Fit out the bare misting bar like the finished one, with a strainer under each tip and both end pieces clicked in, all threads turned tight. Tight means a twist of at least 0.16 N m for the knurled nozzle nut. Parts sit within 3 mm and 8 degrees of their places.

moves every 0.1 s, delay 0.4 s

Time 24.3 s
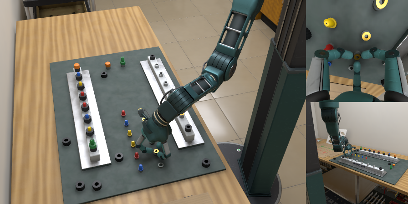C541 R507729442500600500600500509024t500480636i518510636m482510636e565676496

Rt500503500i496498500m504498500
Rt500503500i496498500m504498500
Rt500503500i496498500m504498500
Rt500499500i499499499m501499499
Rt500502498i496498497m504498497
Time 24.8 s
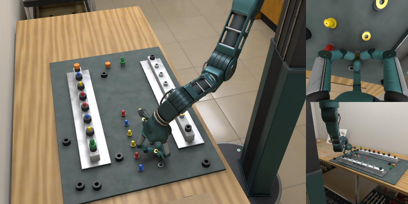C541 R507729442500600500600500509014t500485636i514508636m487508636e565676496

Rt500504497i494497495m506497495
R500500500t500504497
R500494500
R500486501
R501477503t500503498i496498497m504498497
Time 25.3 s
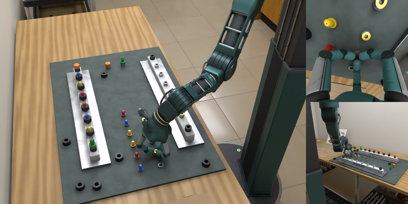C541 R507729442500600500600500509011t500486636i512507637m488507637e565676496

R503472507500501500500
R506471516500502500500
R510473527500504499500
R514477537500506499500i495497497m505497497
R516482543501507500500t500504497i495497496m505497496
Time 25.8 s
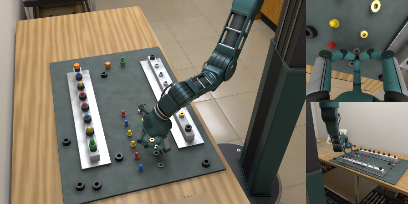C541 R507724443500600500600500509011t500486636i512507636m488507637e565676496

R518487548501508500500m506496496
R518491549501509499500
R518494549501509499500i495496496
R518497548501508500500
R517499547501506500500
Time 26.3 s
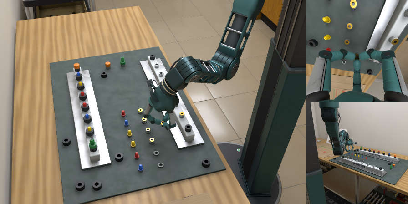C541 R513710461499600500600501499011t500486636i512507636m488507637e569681504

R516499542501504499500
R512500532
R507501520500501500500t500503498i496497497m505497496
R503501509m504497497
R501500503501500500500i497497498m504497497
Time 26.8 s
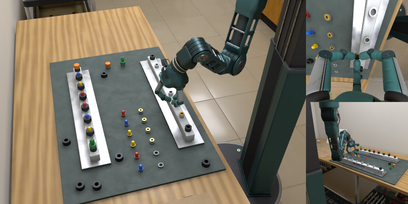C541 R523707486500600500599500485011t500486636i512507636m488507637e579687519

Ri497497498m504497497
Ri497497498m504497497
R500502500
R500510500
R500517500
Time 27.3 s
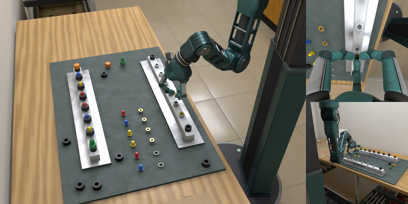C541 R526707494500600500599500484011t500486636i512507636m488507637e585688525

R500518500
R500515500
R500512500
R500510500
R500506500
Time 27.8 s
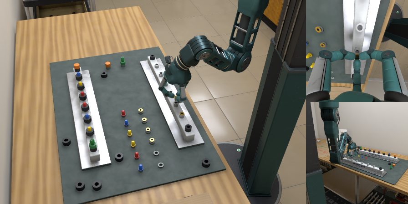C541 R526711494500600500599500484011t500486636i512507636m488507637e586689527

R500502500
hold
hold
R500500500500501500500t500501499i498498499m502498498
R500500500500502500500t500501500i499500500m501500500
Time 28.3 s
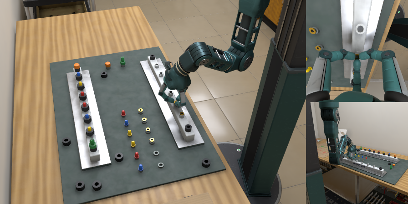C541 R526717494500600500599500484011t500486636i512507636m488507637e589689529

R500499500500502500500t500499500i501501500m499501500
R500498499t500498500i502501500m498501500
R499493498500499500500t500497500i503502500m497502500
R496487494500497500500t500494500i505503500m494503500
R489487483500497500500
R482490471500497500500
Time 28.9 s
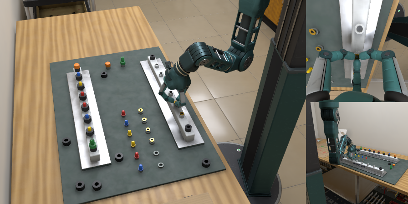C541 R526717494500600500598500482012t500486636i513507637m488507637e589689529

R477497461500496500500
R474503456500494500500
R473507455500493500500
R473510457499494500500
R475513460499495500500
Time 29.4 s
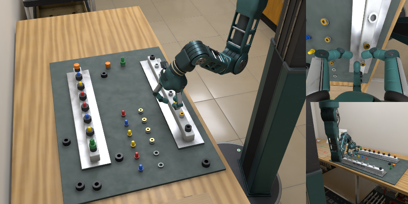C541 R520712485500600500599500487025t500479636i518510637m482510637e582688522

R478514464499496500500
R484513473499497501500
R490510483
R496506493
hold
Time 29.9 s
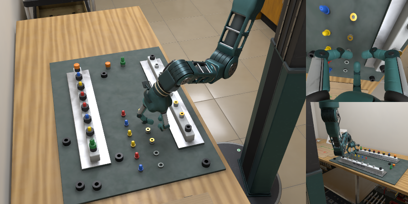C541 R507717462501600501600499497025t500479636i518510637m482510637e568682507

hold
hold
R499506500
R499512500
R500516501
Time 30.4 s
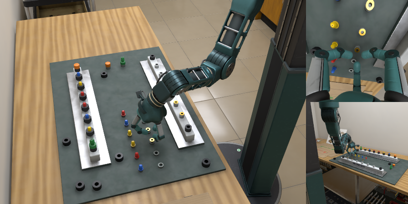C541 R503721456500600500600500499025t500479636i518510637m482510637e564679502

R500517501
R501515501
R501510500
R500505500
hold
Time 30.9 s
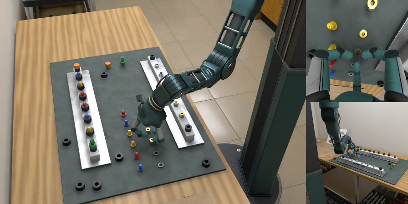C541 R503725456500600500600500499025t500479636i518510637m482510637e565679503

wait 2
Rt500505500i495497500m504497500
hold
Rt500505500m505497500
Rt500504501i495497500m505497500
Rt500504500i495497500m505497500
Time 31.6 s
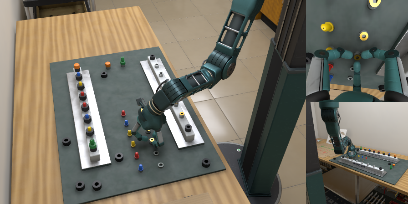C541 R503730456500600500600500499025t500479636i518510637m482510637e566679503

Rt500504500i499500500m501500500
Rt500500499i498499498m502499498
Rt500502498i496498497m504497497
Rt500503497i495497496m506497496
hold
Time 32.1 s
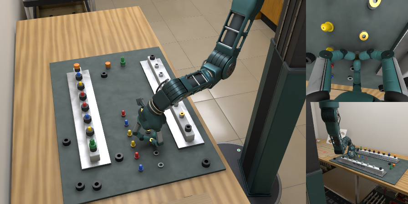C541 R503729456500600500600500499011t500486637i512507637m488507637e566679503

R500497500i494497496
R500490500i494496496m507496496
R500481501t500504497i493496495m507496495
R502474505500501500500
R505471513500503500500
